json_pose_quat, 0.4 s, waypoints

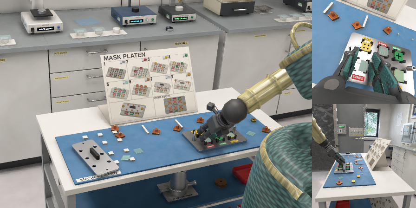R 654 -122 60, 64 -3 -76, -5 -100 -1, 35. Camera -551 823 963, 77 -45 -46, -48 -88 6
{"arm": {"position": [0.654, -0.122, 0.060], "rotation": [0.006, 0.939, -0.023, 0.343], "gripper": 0.035}}

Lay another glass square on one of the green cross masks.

{"arm": {"position": [0.656, -0.116, 0.084]}}
